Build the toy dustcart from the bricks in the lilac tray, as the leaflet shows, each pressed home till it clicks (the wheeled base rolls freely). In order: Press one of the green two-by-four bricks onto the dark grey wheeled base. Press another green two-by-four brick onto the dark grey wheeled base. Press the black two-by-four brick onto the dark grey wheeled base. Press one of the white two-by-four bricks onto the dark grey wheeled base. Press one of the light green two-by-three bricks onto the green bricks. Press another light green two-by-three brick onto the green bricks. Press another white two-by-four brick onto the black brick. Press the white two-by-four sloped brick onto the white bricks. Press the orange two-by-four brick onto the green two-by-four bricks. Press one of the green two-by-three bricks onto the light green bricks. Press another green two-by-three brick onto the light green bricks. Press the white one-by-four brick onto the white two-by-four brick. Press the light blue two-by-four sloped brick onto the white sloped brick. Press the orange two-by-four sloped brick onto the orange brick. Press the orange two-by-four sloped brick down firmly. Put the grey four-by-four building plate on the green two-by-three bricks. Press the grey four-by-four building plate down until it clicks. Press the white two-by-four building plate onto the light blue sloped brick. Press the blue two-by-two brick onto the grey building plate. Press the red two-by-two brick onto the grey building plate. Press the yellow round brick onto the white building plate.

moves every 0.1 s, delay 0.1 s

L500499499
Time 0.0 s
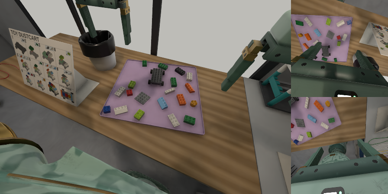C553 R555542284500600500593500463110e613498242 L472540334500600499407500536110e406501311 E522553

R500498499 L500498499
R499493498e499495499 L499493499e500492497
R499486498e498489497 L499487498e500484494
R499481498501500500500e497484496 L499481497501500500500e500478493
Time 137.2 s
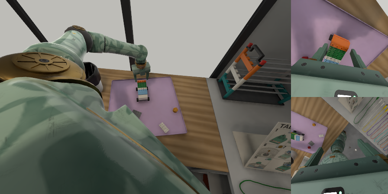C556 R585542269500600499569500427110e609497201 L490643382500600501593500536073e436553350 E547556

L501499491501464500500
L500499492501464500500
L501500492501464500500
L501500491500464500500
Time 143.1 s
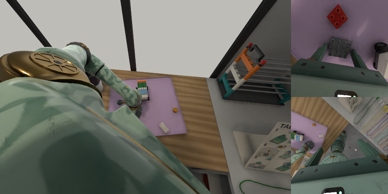C556 R585542269500600499569500427110e609497201 L482668326500600500538500592076e432565344 E547556

hold
L500500500500499500476
hold
hold
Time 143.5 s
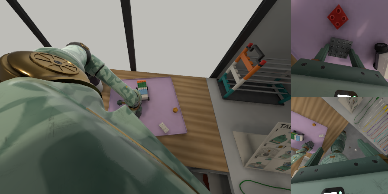C556 R585542269500600499569500427110e609497201 L482668326500600500538500593063e432565344 E547556

hold
L500498499
L500492499
L499485501
L500473505499498500500
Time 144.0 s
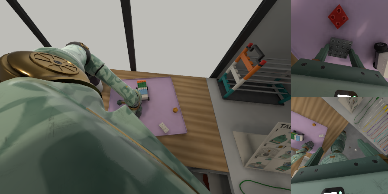C556 R585542269500600499569500427110e609497201 L482667326500600500538500593063e432564344 E547556

L502463511499495500500
L504459524500492500500
L507460538500488500500
L510464547500486500500
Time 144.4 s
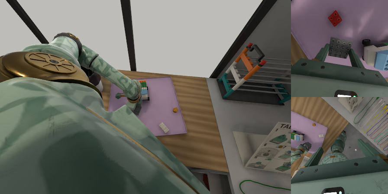C556 R585542269500600499569500427110e609497201 L483653332500600500531500595063e426556345 E547556

L511469553500484500500
L511473555500484500500
L512476556500484500500
L512486556500486500500
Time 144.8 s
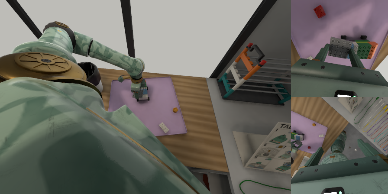C556 R585542269500600499569500427110e609497201 L487639354500600500509500600063e425549346 E547556

L511497553500488500500
L507511536501491500500e521506507
L504520518501495500500
L501518505501498500500
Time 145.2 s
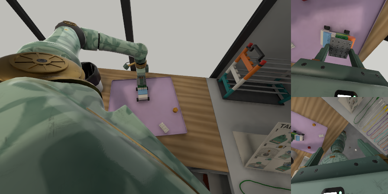C556 R585542269500600499569500427110e609497201 L491638375500600499490501600063e433550349 E547556

L499511500
hold
L500501500
hold
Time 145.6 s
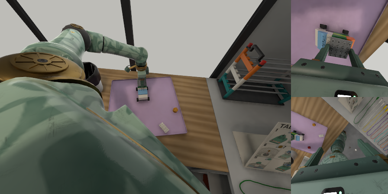C556 R585542269500600499569500427110e609497201 L491643376500600500488500599063e435552350 E547556

hold
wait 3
L499499499
hold
hold
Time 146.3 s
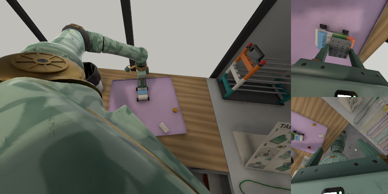C556 R585542269500600499569500427110e609497201 L491643376500600500489500599063e435552350 E547556

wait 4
L500503500
L500506500501501501500
L500506500
L500504500
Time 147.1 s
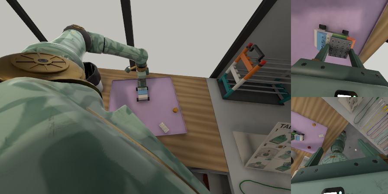C556 R585542269500600499569500427110e609497201 L491645376499600500489500599063e436553350 E547556

L500502500
L500501500
hold
L500501499
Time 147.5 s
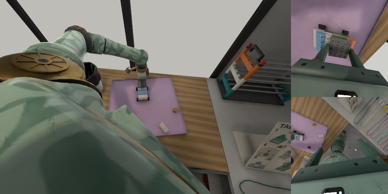C556 R585542269500600500569500427110e610497201 L491646377499600500489499599063e436554350 E547556

hold
hold
hold
L500500500500500500510
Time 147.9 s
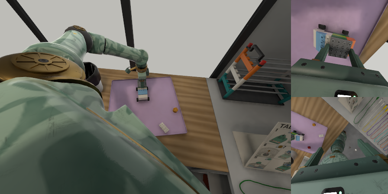C556 R585542269500600500569500427110e610497201 L491646377499600501489499599063e436554350 E547556

L500499500500500500509
L500497500
L500495500
L499493499
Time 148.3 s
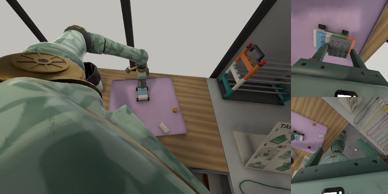C556 R585542269500600499569500427110e609497201 L491645377499600501489499599072e436553350 E547556

L499492499499501499500
L500494499
L500497500
hold
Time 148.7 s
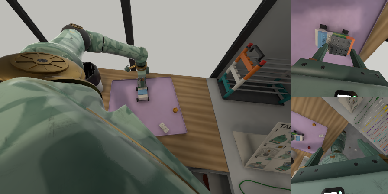C556 R585542269500600499569500427110e610497201 L491642376500600500490500600072e435552350 E547556

hold
L500500500501500500466
L500502500503499500500
L499507499506499501500
L499510499509500501500
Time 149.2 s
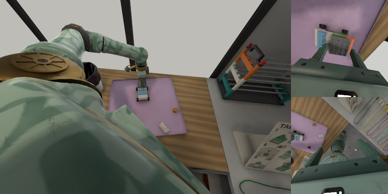C556 R585542269500600499569500427110e609497201 L491643377500600502490498599072e435552350 E547556

L500509499507500500500
L500506500501500500500
L500509500493500500500
L500510500486500499500
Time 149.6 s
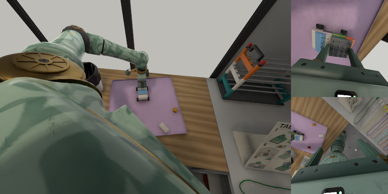C556 R585542269500600500569500427110e610497202 L491645377499600509490491599060e435553350 E547556

L500509499488500499500
L500509499495501499500
L500509498501501500500
L500507498503500500500
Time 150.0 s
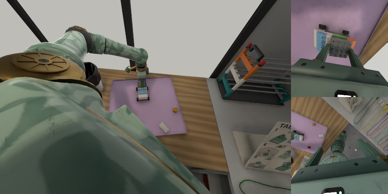C556 R585543269500600500569500427110e610497202 L491646377500600498489502599060e437554350 E547556

L500500498
L500493499499500500500
L500491500
hold
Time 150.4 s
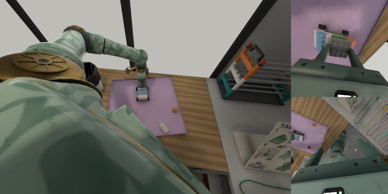C556 R585542269500600499569500427110e609497201 L491645376500600500489500599060e435553349 E547556

L500497499
L500498500499501500500
L500499500
hold
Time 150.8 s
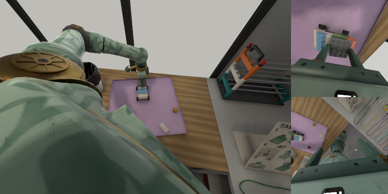C556 R585542269500600499569500427110e609497201 L491643376500600499490501599060e435553350 E547556

hold
L500495500501500500500
L500492501502500500500
L500499500504500500500
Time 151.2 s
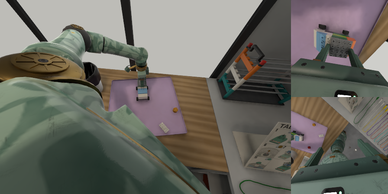C556 R585542269500600499569500427110e609497201 L491643377500600500490500600060e435553350 E547556

L500507500507500500500
L500509499505500501500
L500506499500500501500
L499505500493500500500
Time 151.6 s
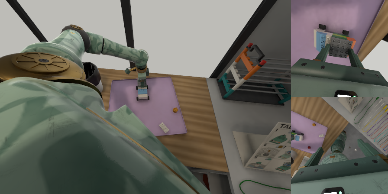C556 R585542269500600499569500427110e609497201 L491644377499600507490493599060e435553349 E547556

L499505500489500499500
L500502500491500499500
hold
L500503500502500500500
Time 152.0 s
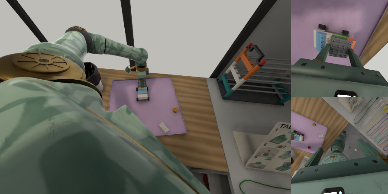C556 R585542269500600500569500427110e610497201 L491645377500600495490505599060e437554350 E547556

L500501500505500500500
L500493499
L500486499499500500500
L500487499
